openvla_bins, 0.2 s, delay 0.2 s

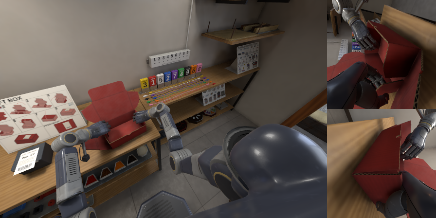R -178 82 800, -40 15 90, -85 30 -43, 6, tips 11 35 124, 20 55 124, 4 57 125, -12 59 121, -28 60 109. L -377 137 682, -37 15 92, -84 38 -40, 18, tips 15 -30 124, 21 -63 126, 4 -63 125, -12 -63 122, -28 -66 110. Base. Head -28 46. Camera 1475, 0 -70 -72

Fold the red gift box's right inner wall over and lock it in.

128 128 128 128 128 128 0 128 128 128 128 128 128 128 128 128 128 128 128 128 128 128 129 128 128 128 127 127 12 128 125 128 128 131 128 128 130 128 128 131 128 128 131 128 128 128 128 128 128
